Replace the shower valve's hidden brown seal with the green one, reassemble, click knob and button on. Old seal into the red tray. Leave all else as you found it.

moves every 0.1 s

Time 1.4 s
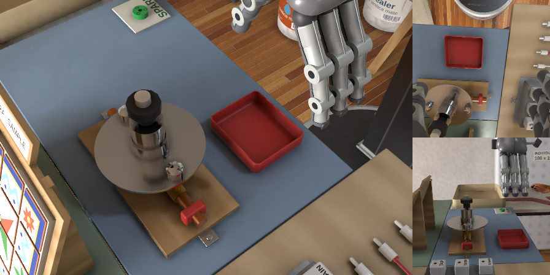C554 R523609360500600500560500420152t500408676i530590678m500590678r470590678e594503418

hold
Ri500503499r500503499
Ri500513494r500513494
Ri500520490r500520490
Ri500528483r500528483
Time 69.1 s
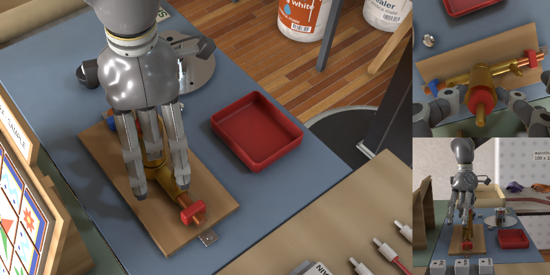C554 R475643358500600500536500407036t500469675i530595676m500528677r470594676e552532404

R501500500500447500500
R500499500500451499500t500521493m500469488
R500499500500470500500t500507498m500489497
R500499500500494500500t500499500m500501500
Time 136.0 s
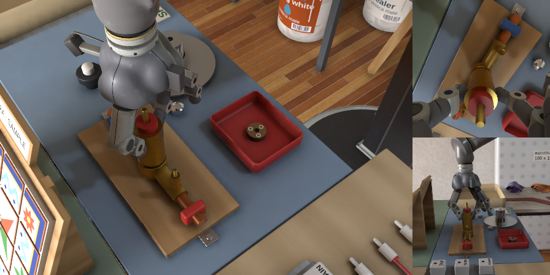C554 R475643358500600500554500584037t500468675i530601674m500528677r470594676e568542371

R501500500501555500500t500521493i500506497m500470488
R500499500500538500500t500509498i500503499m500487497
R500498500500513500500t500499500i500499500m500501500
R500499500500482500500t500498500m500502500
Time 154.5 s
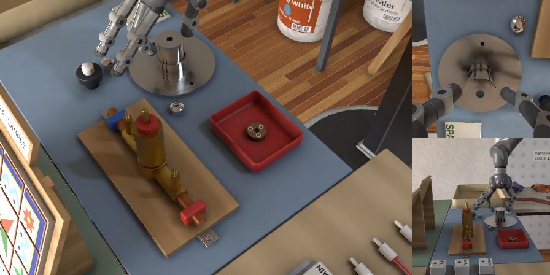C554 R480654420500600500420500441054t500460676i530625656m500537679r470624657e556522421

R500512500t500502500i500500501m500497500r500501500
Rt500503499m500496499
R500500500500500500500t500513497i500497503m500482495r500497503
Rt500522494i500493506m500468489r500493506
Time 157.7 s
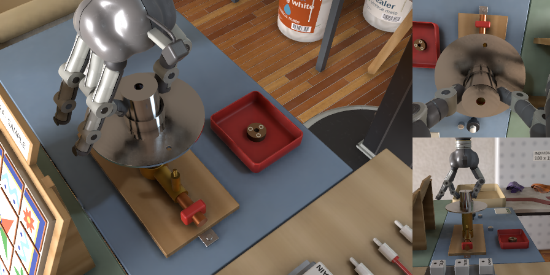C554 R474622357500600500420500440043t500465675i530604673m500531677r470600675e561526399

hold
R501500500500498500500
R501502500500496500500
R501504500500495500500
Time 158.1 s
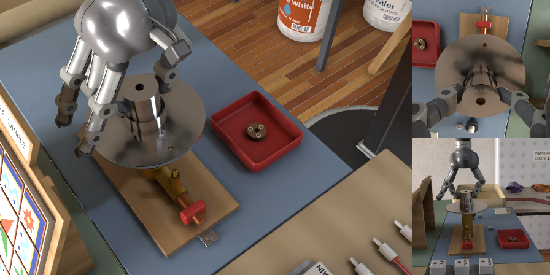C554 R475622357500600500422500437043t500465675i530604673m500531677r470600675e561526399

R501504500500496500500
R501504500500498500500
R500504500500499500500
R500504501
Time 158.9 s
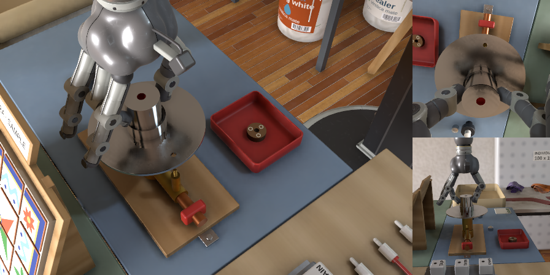C554 R475627357500600500425500434043t500465675i530604673m500531677r470600675e560527399

R501504500
R500504500
R500504500
R500504500
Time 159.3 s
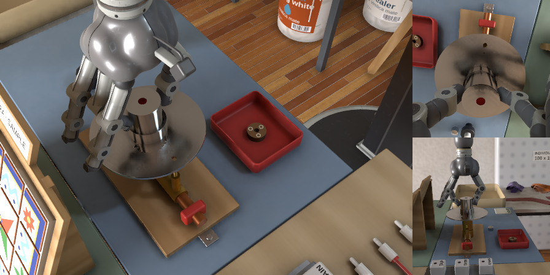C554 R475629357500600500425500434043t500465675i530604673m500531677r470600675e559528398

R500504500
R500504500
R500504500
R500504500
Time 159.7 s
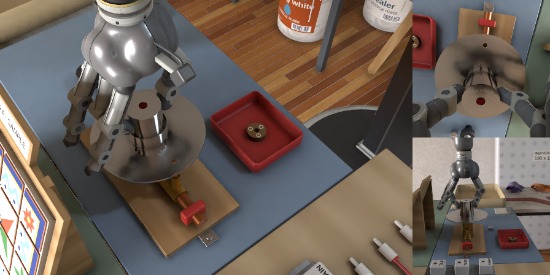C554 R475631357500600500425500434043t500465675i530604673m500531677r470600675e559529398

R500504500
R500504500
R500504500
R500504500
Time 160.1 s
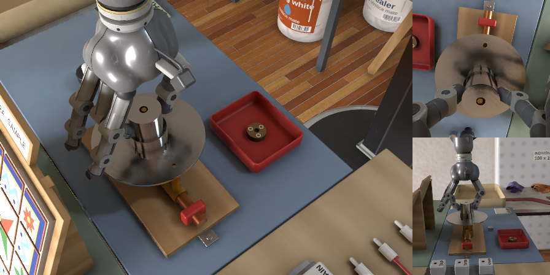C554 R475634357500600500425500434043t500465675i530604673m500531677r470600675e558529398

R500504500
R500504500
R500505500
R500505500
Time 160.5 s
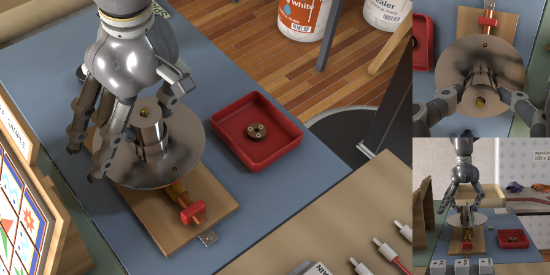C554 R475636357500600500425500434043t500465675i530604673m500531677r470600675e557530397

R500504500
R501504500
R501504500
R500504500
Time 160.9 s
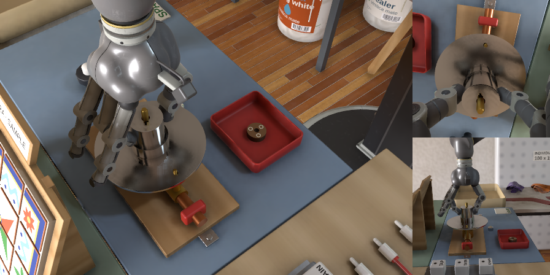C554 R475639357500600500425500434043t500465675i530604673m500531677r470600675e557531397

R500504500
R500503500
R500502500
hold
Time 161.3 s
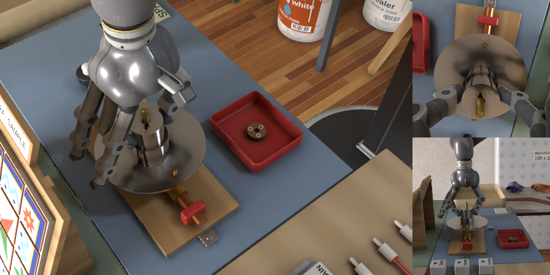C554 R475640357500600500425500434043t500465675i530604673m500531677r470600675e556531397

hold
Rt500512497i500502499m500481495
Rt500499500i500501500m500499500
Rt500498500m500501500
Rt500497500i500499500m500502500
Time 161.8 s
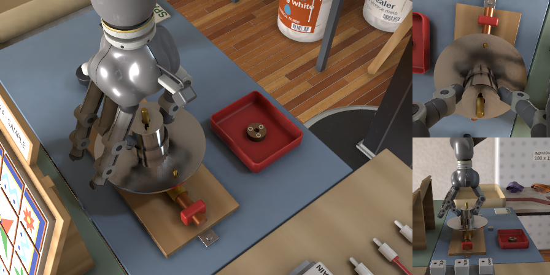C554 R475640357500600500425500434048t500462675i530604673m500533678r470600675e556531397

Rt500497500m500503500
R501499500t500495500i500507496m500506500r500507496
R501496500i500512492r500514491
R499493501t500498500i500519487r500518487
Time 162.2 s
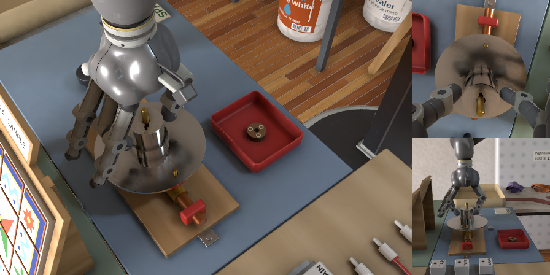C554 R475639357500600500425500434057t500458675i530606671m500539678r470609669e557531397

R495492508500503500500i500513491r500516488
R490493517500507500500t500504500i500516487m500496500r500513490
R483496532500513500500t500511500m500489500
R478499545500518500500t500505500i500506495m500491499r500501499
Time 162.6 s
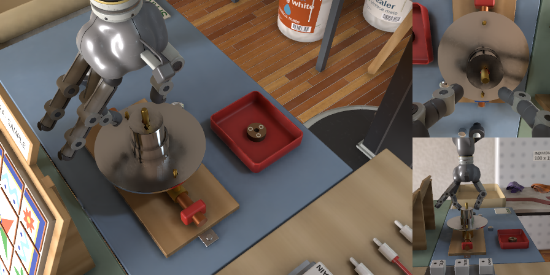C554 R469636368500600500416500446046t500464675i530623658m500533678r470625657e556530400

R477503553500521500500t500501500i500503497m500498500r500500499
R477505557500522500500t500504500i500501499m500497500
R478508557500521500500r500502498
R478511557500521500500
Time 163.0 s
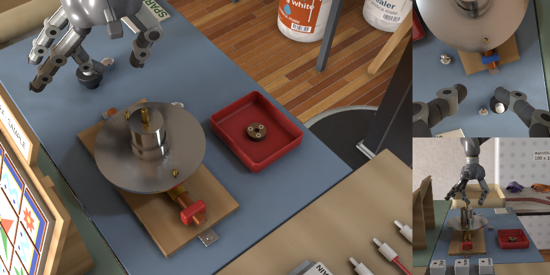C554 R459639393500600500403500476039t500467675i530625657m500529678r470624657e550532407

R479517555500521500500t500504499i500499501m500493498r500500501
R480524552500521500500t500513497i500494505m500479494r500496504
R482531545500518501500t500503499i500499501m500496499r500499501
R485534535500514501500t500498501i500502499m500507502e482522507
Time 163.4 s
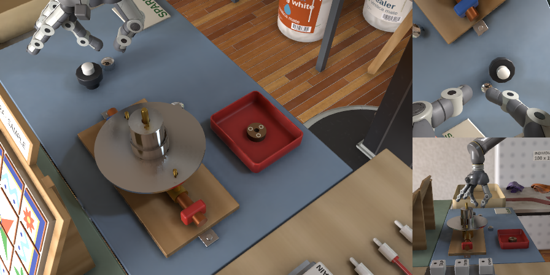C554 R451651414500600499400500506021t500474674i530622659m500518675r470623659e542540414

R490529523500509500500m500512504r500502498
R494521511
R497510505
hold
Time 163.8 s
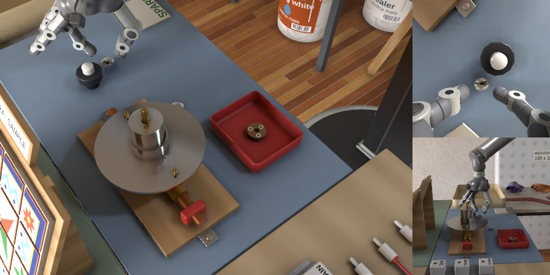C554 R448659420501600499401501511035t500470675i530624658m500528678r470624657e537546416

hold
R500500499
hold
R500500500
R500504500
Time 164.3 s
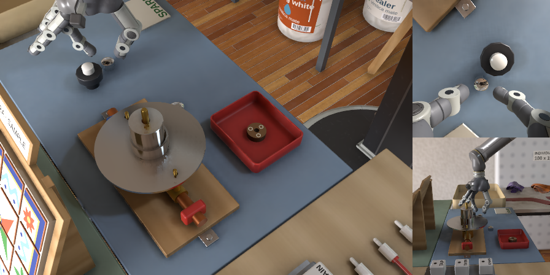C554 R448659419500600499401500511035t500470675i530624658m500528678r470624657e537546416

R499512500
R499517500501500501500t500508500m500491500
R500516500t500501500m500498499
R501510499500500500500t500504499i500499501m500492498r500497502
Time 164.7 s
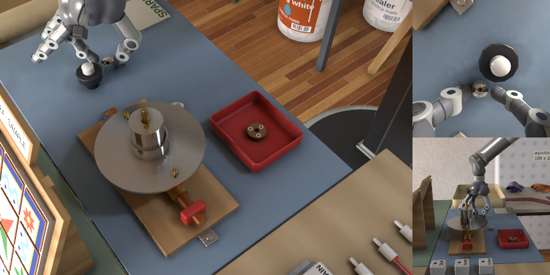C554 R448665419500600500401500511027t500473676i530624658m500523678r470624657e535549415

R500504500t500504500i500501499m500495500r500501500
Rm500497501
Rt500500501m500497501
Rt500502499i500501499m500495498r500499501
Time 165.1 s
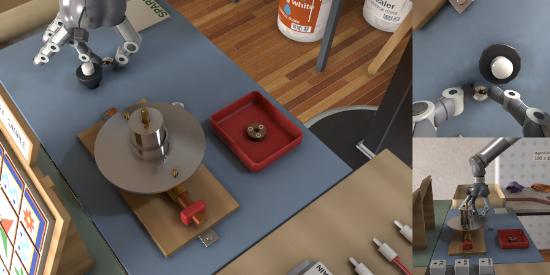C554 R448666419500600500401500511022t500475676i530623658m500521678r470625656e535550415

Rt500506497i500497502m500489495r500493506
Rt500510496i500493506m500484493
Ri500491507r500492506
Rt500511497i500493505r500492506
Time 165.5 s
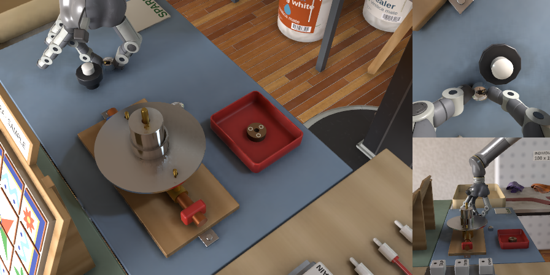C554 R448666419500600500401500511020t500475675i530615665m500518677r470618662e535550415

R500498500i500494504r500492506
R500494500i500493504r500492505
R503484500500497500500i500493504r500492505
R507472500500493500500i500493504r500492505
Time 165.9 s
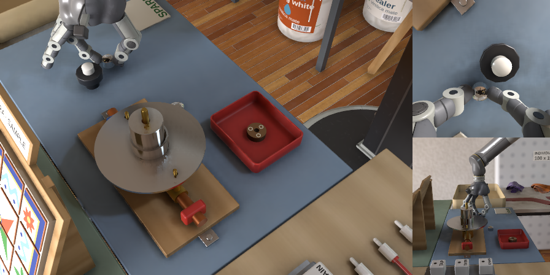C554 R449663419500600500400500509019t500476675i530606671m500518677r470608669e536548415

R511468495500489500500i500493504r500492505
R513472484500485500500i500493503r500492505
R514478468500482500500r500492504
R513481453500481499500i500496502r500495502
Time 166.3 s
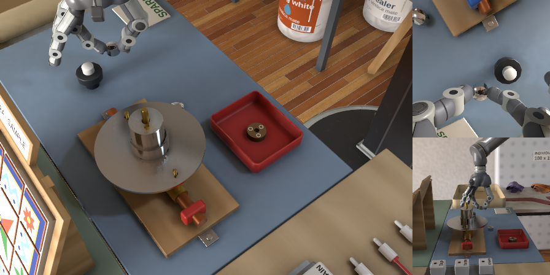C554 R454650412499600499401499487019t500476675i530598675m500518677r470599675e543538414

R513482444501479499500i500496502
R515482441501477500500r500498501
R516484443500476500500
R516488446500477500500
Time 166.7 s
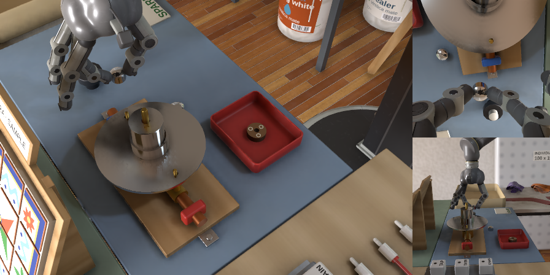C554 R460643387499600500411499454019t500476675i530595676m500518677r470595676e549534406

R512494455500483499500
R509498468500492499500
R505500482
R502500493
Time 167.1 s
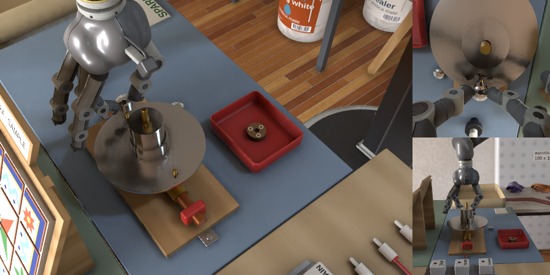C554 R465641372500600501420500440019t500476675i530594676m500518677r470595677e551534401

hold
hold
hold
R500501500
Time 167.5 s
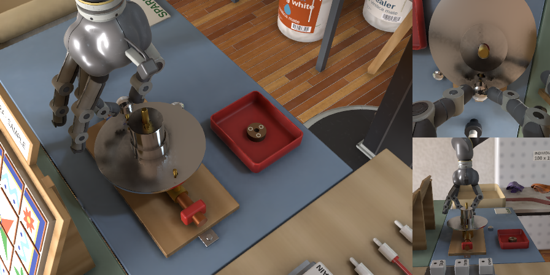C554 R465641371500600500420500441019t500476675i530594676m500518677r470595677e551534401

R500503500
R500505500
R500505500
R500505500
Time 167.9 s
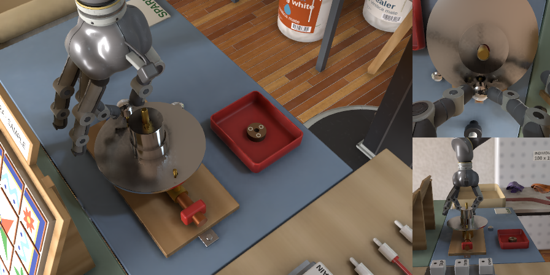C554 R465643371500600500420500441019t500476675i530594676m500518677r470595677e550535401

R500505500
R500505500
R500505500
R501504500
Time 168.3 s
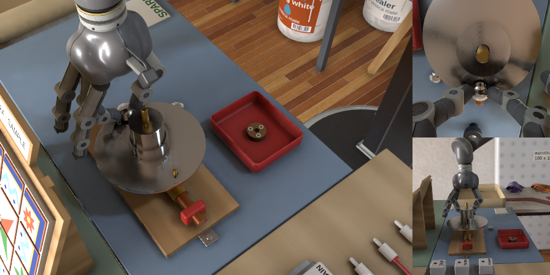C554 R465645371500600500420500441019t500476675i530594676m500518677r470595677e550536401

R500502500
R500501500
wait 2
Rt500505499m500492498
R500500500t500499500m500499500
Rt500498500m500501500
R501500499t500497500m500503500
R506500494
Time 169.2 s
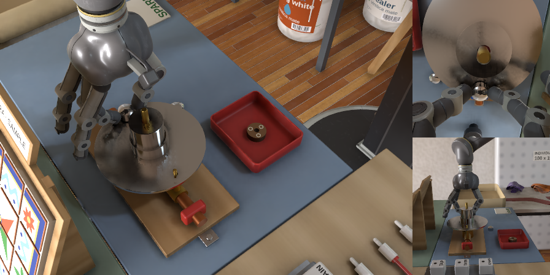C554 R465646371500600500420500441024t500474676i530594676m500521677r470595677e550536401

R512499491
R517498499t500501500i500506497m500502500r500505497
R518499510t500501500i500517491m500503500r500517491
R506499512t500500501i500517491r500517491
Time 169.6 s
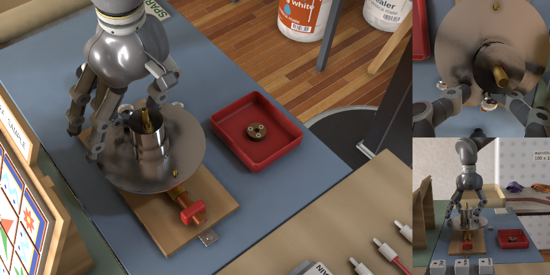C554 R471645370500600500420500441030t500473676i530601673m500527678r470601674e554531401

R492500510t500499500i500516490r500516490
R486501512m500495499
R487500516m500494499r500505496
R493500520m500491498
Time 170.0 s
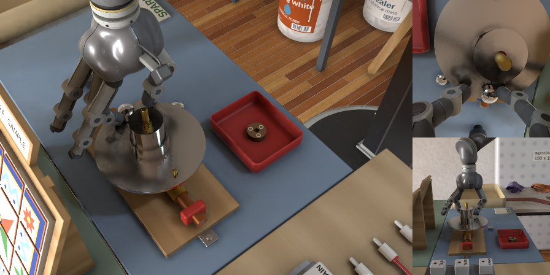C554 R468645373500600500420500440038t500472676i530616664m500534680r470616664e552532402

R495501517i500501499m500487497
R482501498m500484496
R470501480m500485496
R482501479i500503498m500496499r500502498
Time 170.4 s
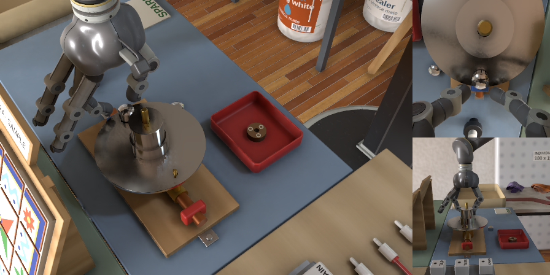C554 R460645373500600500419500441025t500472676i530617663m500521676r470617663e547539402

R503501489i500505496m500503501r500505496
R512499488t500504500m500505502
R512500483t500505499
R507500480t500507499m500503501
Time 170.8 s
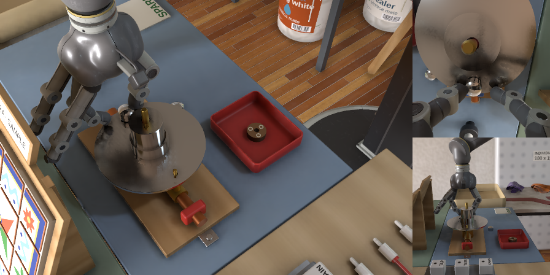C554 R462645370500600501420501441035t500465677i530621660m500524678r470621660e548539400

R505501483t500511498
R517501502t500513497
R529500522t500512497
R518498523t500503499i500501499r500501499
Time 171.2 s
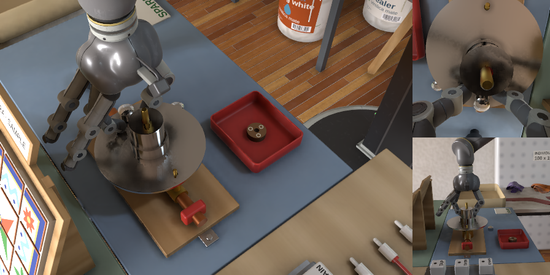C554 R470646370500600500420500440026t500475675i530622659m500525678r470622660e553532400

R497499512t500498501i500502499r500502498
R487502510t500496501m500494498
R488500516m500493498
R494500520m500491498
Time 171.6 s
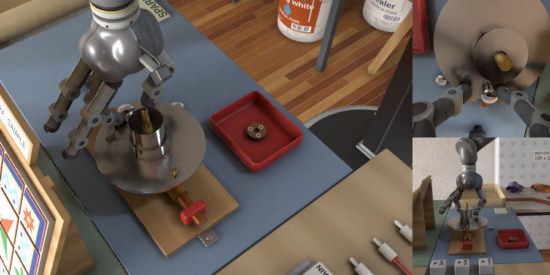C554 R468645373500600500420500440037t500474676i530624658m500534679r470623658e552532402

R495500517m500487497
R482500497m500484497
R470500479500500500500m500485497
R482502478m500497499
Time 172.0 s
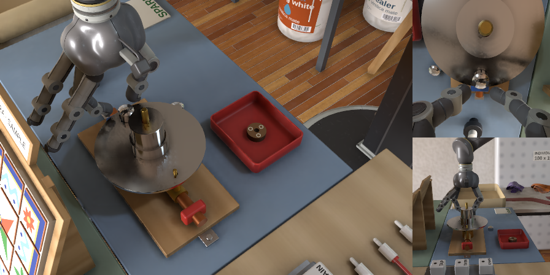C554 R460645373500600500420500441025t500473676i530623658m500521677r470623658e547539402

R503501489i500501499m500503501r500501500
R513500488m500505501
R512501483t500504499m500504501
R506501479t500506499
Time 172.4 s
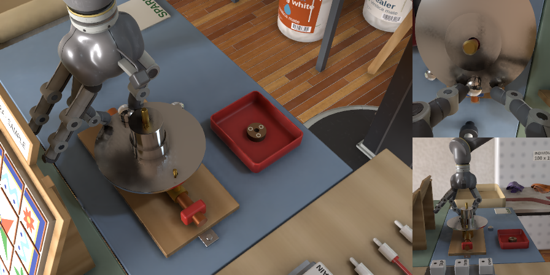C554 R462645370500600500420500440035t500465677i530624657m500524678r470624657e548538400

R505501483t500510498
R517501502t500512498
R529501523t500512498
R518499523t500504499
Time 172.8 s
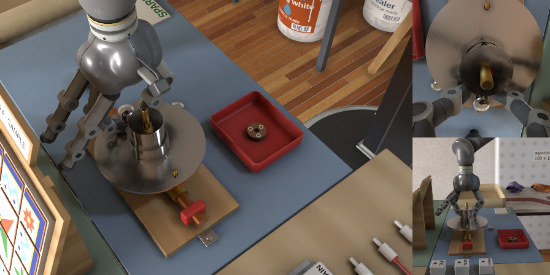C554 R470646370500600500420500440027t500474675i530624657m500525678r470624657e553532401

R497499512t500499500
R488501510t500497501
R489500516t500497501m500493499
R494500520m500491498
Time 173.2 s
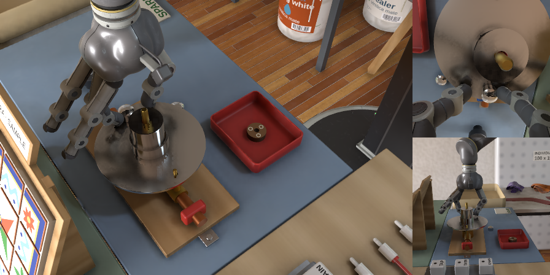C554 R468645374499600499420499440037t500474676i530624657m500535680r470624657e552532403

R494501517m500487497
R482501497t500499500m500484497
R470500478m500486497
R482501478m500497500
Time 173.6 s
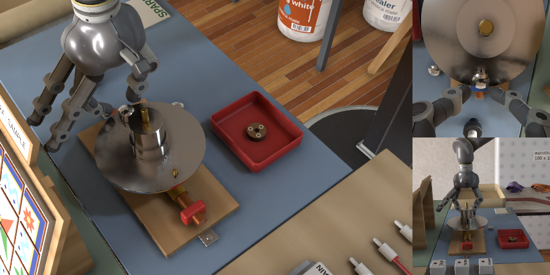C554 R460645373500600500420500440025t500472676i530624657m500521677r470624657e547539402

R503501489m500503501
R513500488m500505501
R512501483t500504499
R507501479t500506498
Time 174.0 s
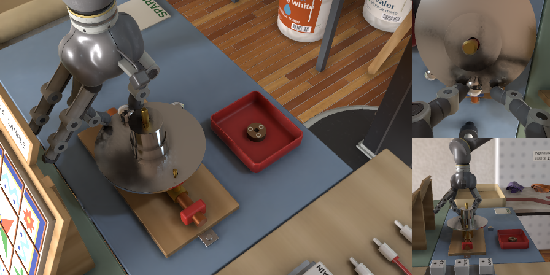C554 R462645370500600500420500440036t500465677i530624657m500524678r470624657e548538400

R504501481t500510498m500501500
R507501494t500512497
R511501509t500512497
R509499510t500508498
